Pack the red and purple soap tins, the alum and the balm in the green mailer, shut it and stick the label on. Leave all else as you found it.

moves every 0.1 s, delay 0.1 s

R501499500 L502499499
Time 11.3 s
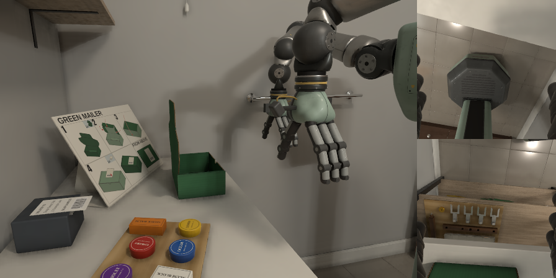C513 R561554482500600500538500408126t500425645i523574647m500574647r477574647e596453540 L549543379501600500462500592126t500576645i523426647m500426647r477426647e611450341

R501497500 L502498499
R502494500e499494499 L501494500e499496502
R502489499e498489499 L501488500e499490502
R502484499e498484499 L502483500e499485502
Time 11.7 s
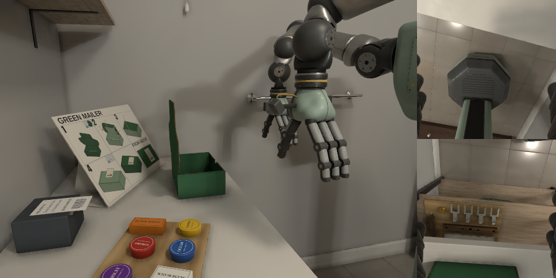C513 R560552482500600500538500408126t500425645i523574647m500574647r477574647e596452540 L549542379501600500462500592126t500576645i523426647m500426647r477426647e611449341

R502479500e499480499 L502480499e499482502
R501475500e500477499 L501476499e499479502
R501473500e500477499 L501473499e500478502
R501476500e499478499 L502476500e499479502
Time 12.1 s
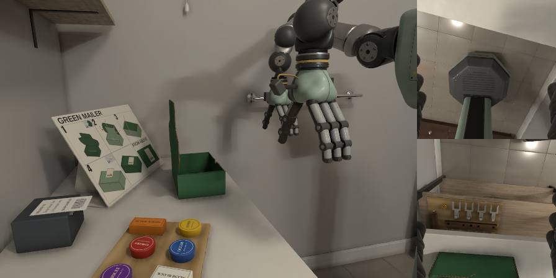C513 R560542482500600500538500408126t500425645i523574647m500574647r477574647e596444541 L549532379501600500462500592126t500576645i523426647m500426647r477426647e611441341

R502477499e499478499 L502478500e499480502
R502478499e499478498 L501478500e499480502
R501479499e498479498 L501480499e499481502
R501479500e498479499 L502480499e499481502
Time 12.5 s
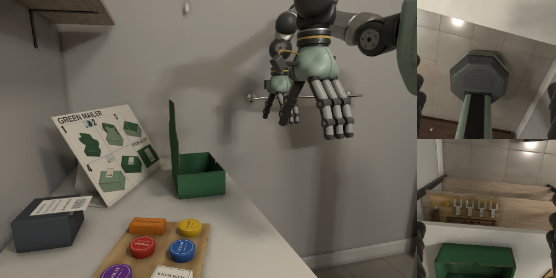C513 R561532482500600500538500408126t500425645i523574647m500574647r477574647e597434541 L549522380501600500462500592126t500576645i523426647m500426647r477426647e612431341

R502478500e499479499 L502479499e499481502
R502479500e499479499 L502479500e499481502
R502480500e498480499 L502479500e499482502
R501478499e498479498 L501478499e499481502
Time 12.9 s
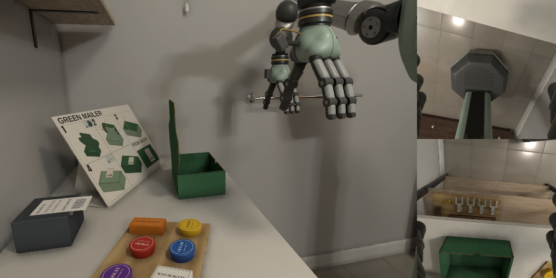C513 R561524482500600500538500408126t500425645i523574647m500574647r477574647e597425541 L550513380501600500462500592126t500576645i523426647m500426647r477426647e612422341

R501479499e498479498 L501479499e499481502
R502480500e498480499 L502480499e499482502
R502480500e499480499 L502481500e498482502
R502478499e499478499 L502478500e499481502
